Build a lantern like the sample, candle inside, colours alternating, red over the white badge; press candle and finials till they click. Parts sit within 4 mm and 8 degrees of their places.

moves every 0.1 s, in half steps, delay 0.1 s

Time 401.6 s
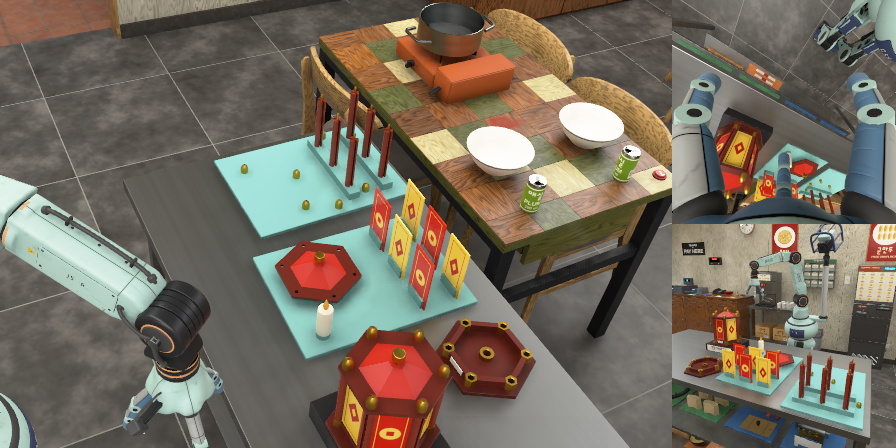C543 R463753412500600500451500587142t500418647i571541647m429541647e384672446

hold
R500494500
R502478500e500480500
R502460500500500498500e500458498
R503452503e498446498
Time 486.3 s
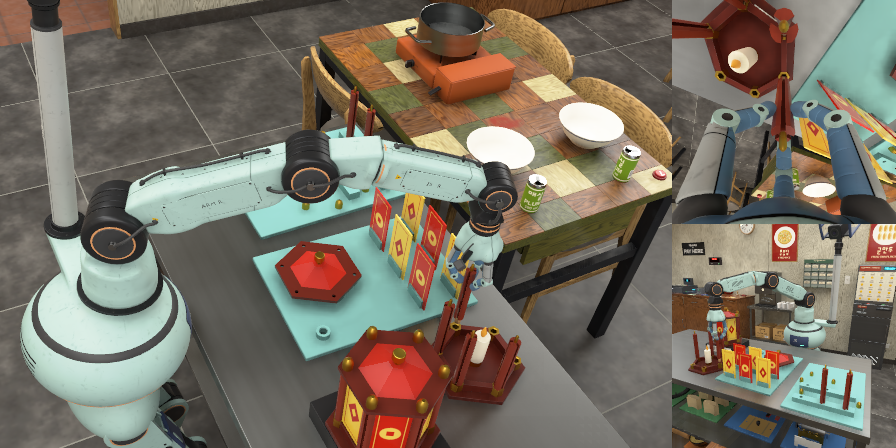C543 R592786526501600500456500590018t500481647i515509647m487508646e505714522

R500508500
R500514500
R502516500
R502512500
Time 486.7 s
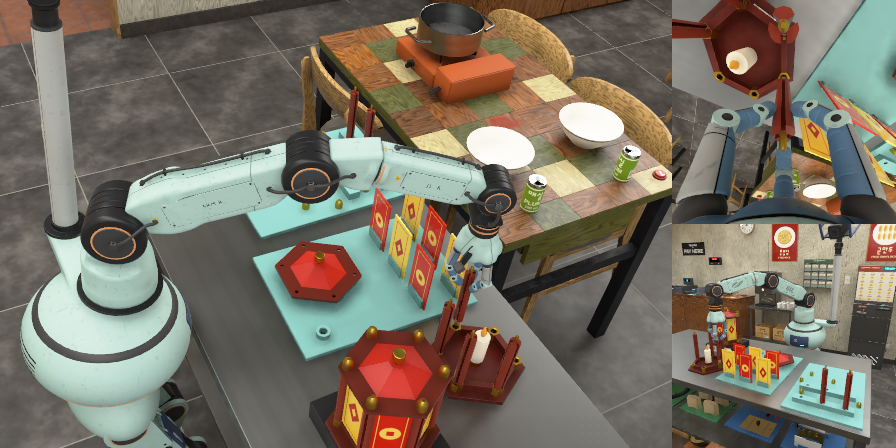C543 R593788526501600500456500590018t500481647i515509647m487508646e506714522

R500512500
R500514500
R500516502
R500520502
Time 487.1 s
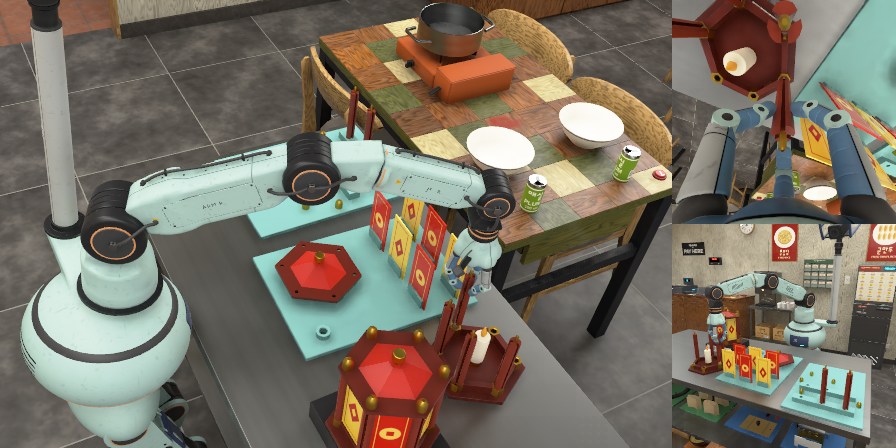C543 R593791526501600500456500590018t500481647i515509647m487508646e506715522

R500520502
R502518500
R502510500
hold
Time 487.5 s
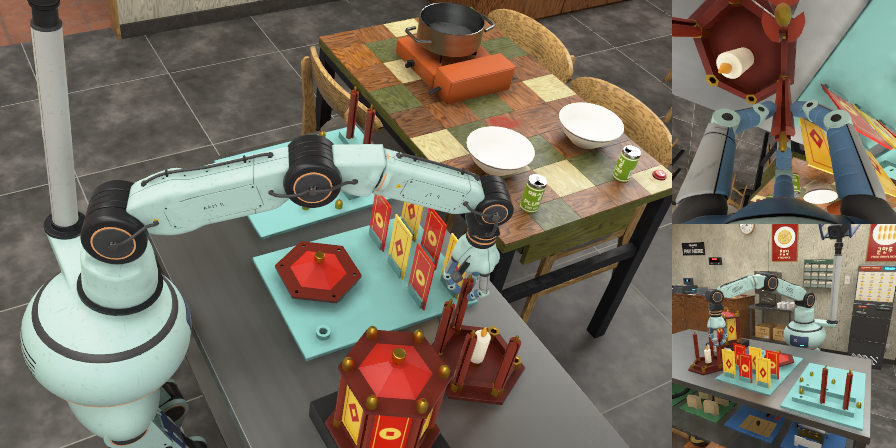C543 R593795526501600500456500590018t500481647i515509647m486508646e507716522

R500502500500500502500t501511495i488491493m509494495
Rt501512494i487490492m510493494
Rt501513494i486489491m512492493
Rt501510496i490492494m509494495
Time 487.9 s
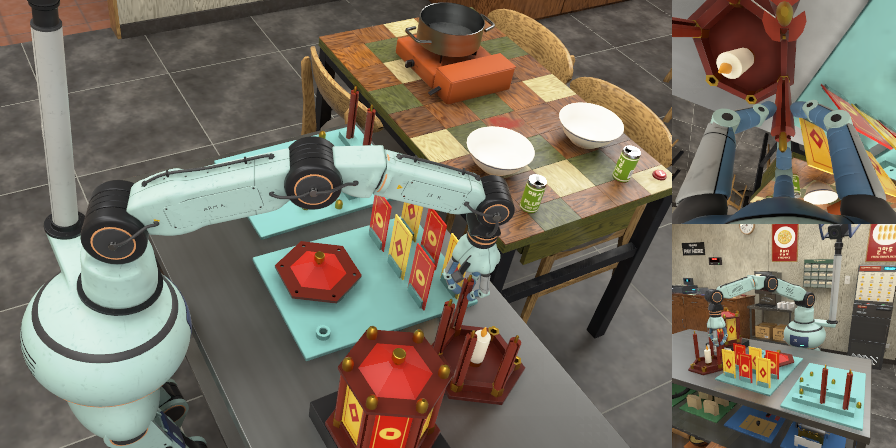C543 R593795526500600500456500590018t500481647i515509647m487508646e507718522

Rt500503499i496497499m503498499
R500500500t500499500i501501500m499501500
Rt500497500i503502500m497502500
Rt500495500i504502500m496502500
R500500500t500494500i506503500m493504500
Rt500497500i504502500m495503500
Rt500500499
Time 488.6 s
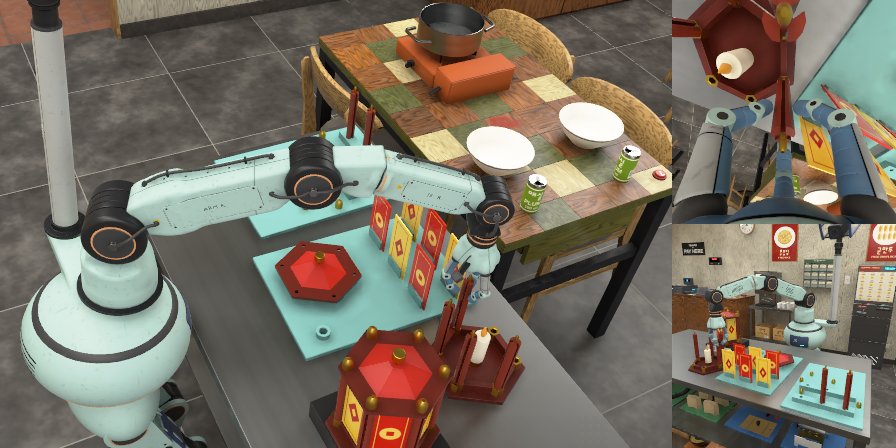C543 R593795526500600500456500590028t500476647i519511647m482510647e507717522

R500496500t500496499i505503499m495503500
R500480500t500494500i506503500m493504500
R500460500
R500430500i503502500
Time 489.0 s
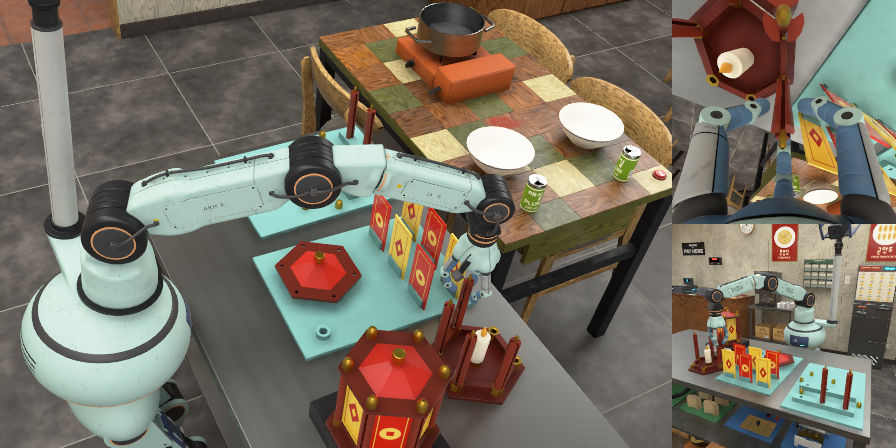C543 R593793526500600500456500590040t500472646i524514647m476514647e507717522

R500408502
R498402508500500498500
R494408517500502498500
R489430541502508498500
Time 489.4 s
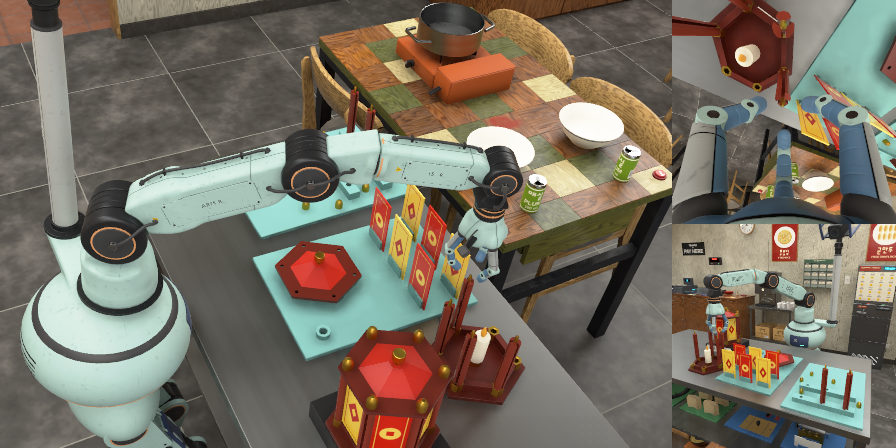C543 R593775527501600500456500590046t500469647i527516647m473516647e505713522

R486458566504514501500
R481484588505520503500
R480502602508526502500
R478508604506530499500
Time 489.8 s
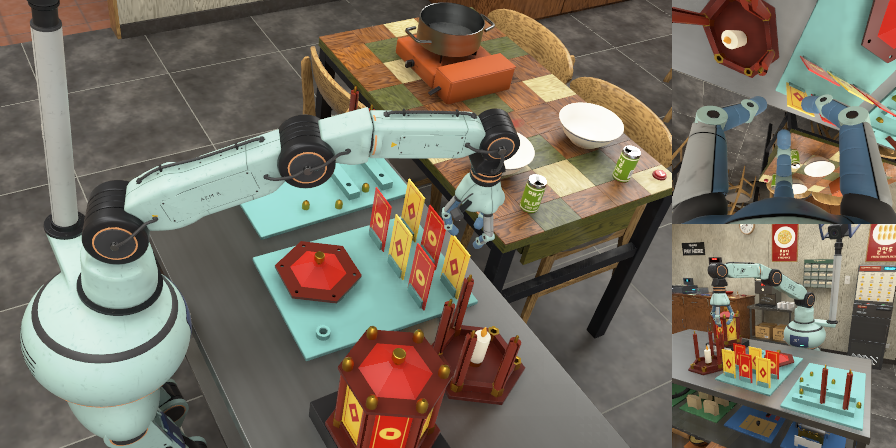C543 R590765541501600503466498594046t500469647i527516647m473516647e503709528

R477508606506534499500
R477510606508536500500
R477510606509538498500
R477510606507538497500
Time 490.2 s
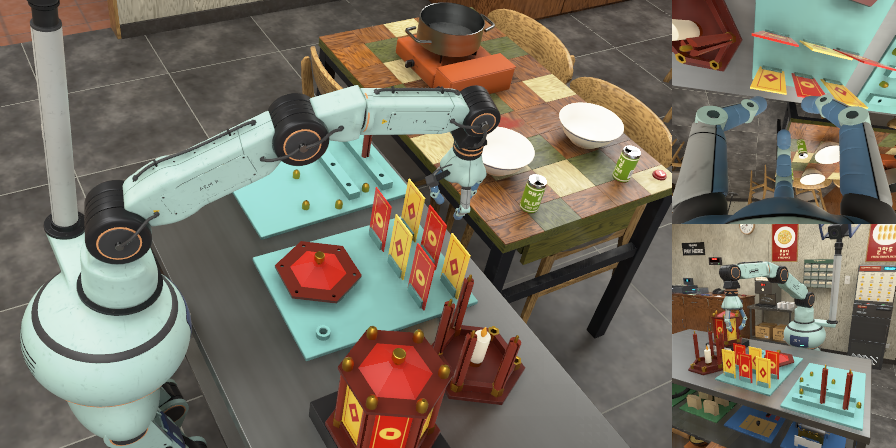C543 R585767564503600507490493599046t500469647i527516647m472516647e498704538

R477510606507538497500
R477510606507538495500
R478508604505536495500
R477508608505536495500
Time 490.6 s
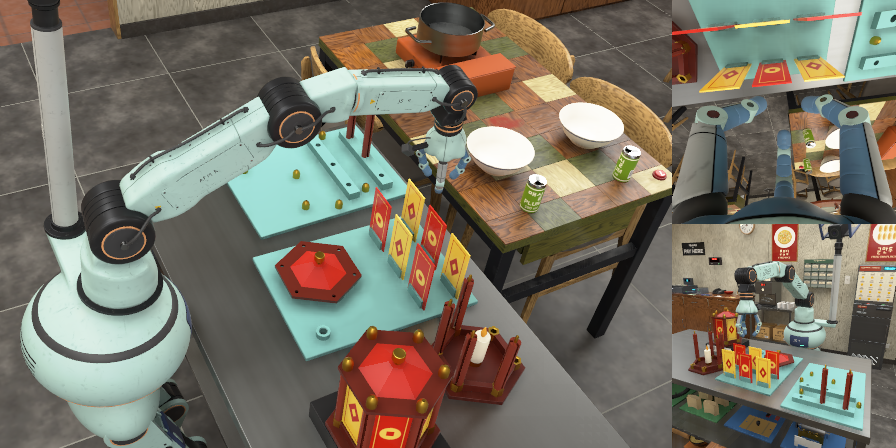C543 R580769587508599510519489597046t500469647i527516647m472516647e494703548

R477510606505532495500
R478510602505528495500
R480510594505524497500
R484506574505516497500
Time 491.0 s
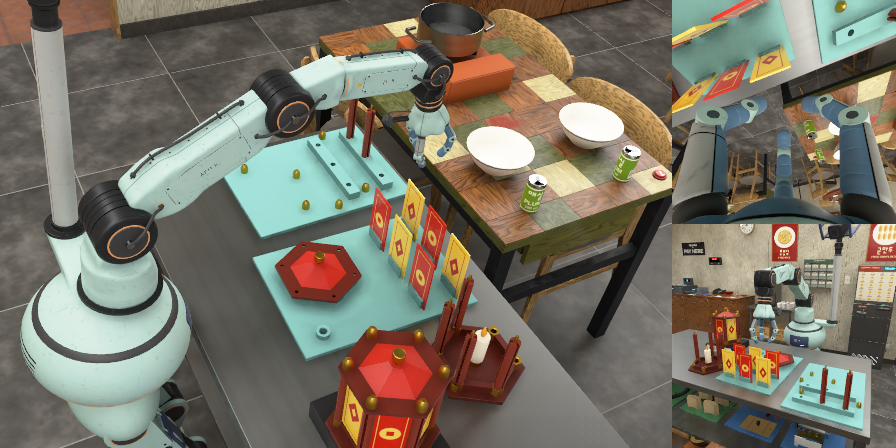C543 R575771611515598510542484589046t500469647i527516647m472516647e491707559

R489506551503508497500
R495502525502504498500
hold
hold
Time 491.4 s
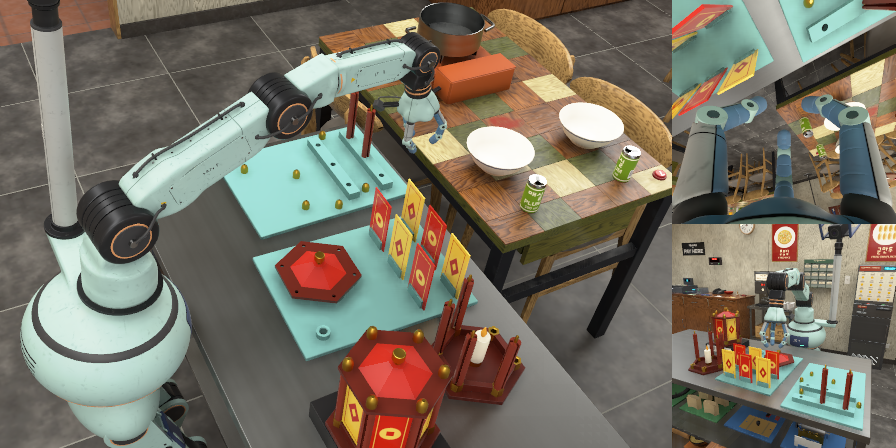C543 R572772623517598511550482585046t500469647i527516647m472516647e490714566

hold
hold
hold
B500503500
B500507500
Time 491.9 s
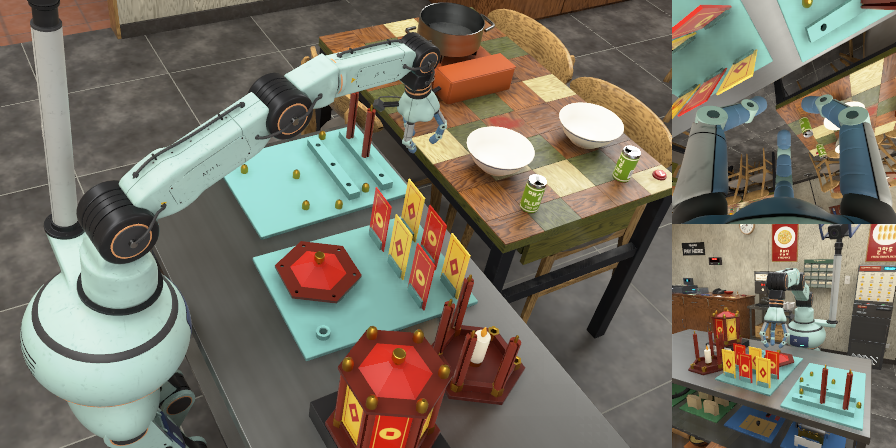C543 R572772623517598511550482585046t500469647i527516647m472516647e490713566

B500512499
R499500504 B500517499
B501521499
B501525499
